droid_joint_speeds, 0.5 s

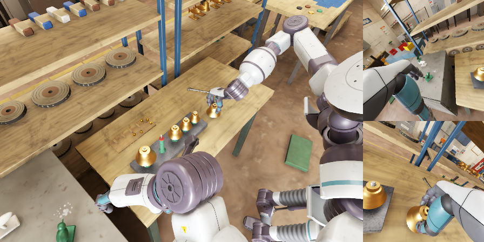R joints 128 72 -125 137 -140 88 -61, 542 -356 61, 1 1 -100, 70 -72 0, 47, tips 21 23 153, 34 89 154, 8 91 155. L joints 106 75 -43 123 75 -102 54, 594 398 437, 0 -1 -100, -97 -24 0, 119, tips 21 14 152, 30 -130 154, 6 -130 154. Torso joints 438. Base. Camera 445 544 992, 20 -61 -77, -94 -34 3

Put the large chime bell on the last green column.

[0.24, -0.18, 0.23, 0.03, 0.42, 0.17, -0.12, 0.73, 0.000, 0.000, 0.000, 0.000, 0.000, 0.000, 0.000, 0.000, 0.000, -0.01, 0.00, 0.00, 0.00, 0.00, 0.01, 0.00, 0.00, 0.000, 0.000, 0.000, 0.000, 0.000, 0.000, 0.000, 0.000, 0.000, 0.002, 0.000, 0.000, 0.000]
